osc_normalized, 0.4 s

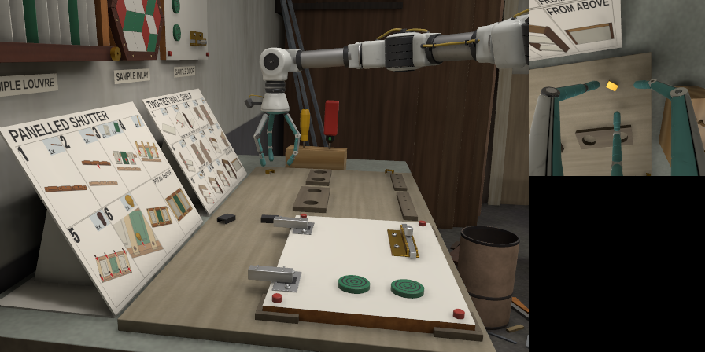R 420 -783 56, 0 1 -100, -93 -38 0, 76, tips 0 -44 199, 38 22 199, -38 22 200. Base. Camera 956 596 360, -33 -91 -23, -94 34 1

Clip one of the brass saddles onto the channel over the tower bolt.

[0.000, -0.001, -0.008, 0.000, 0.000, 0.000, 0.13, 0.000, 0.000, 0.000, 0.000, 0.000, 0.000, 0.000, 0.000, 0.000, 0.000, 0.000, 0.000]
